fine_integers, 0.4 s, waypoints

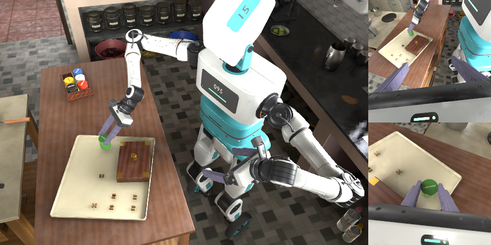R 533 -293 89, 66 -9 -75, -13 -99 0, 49. L 340 234 337, 2 -76 -65, -100 -3 0, 128. Base. Camera 819 601 1164, -44 -52 -74, -79 62 3
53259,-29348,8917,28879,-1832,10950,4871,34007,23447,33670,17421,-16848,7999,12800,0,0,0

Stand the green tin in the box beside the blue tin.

52687,-35239,15584,28289,-3706,10738,4419,33989,23445,33677,17421,-16850,8001,12800,-1,1,1
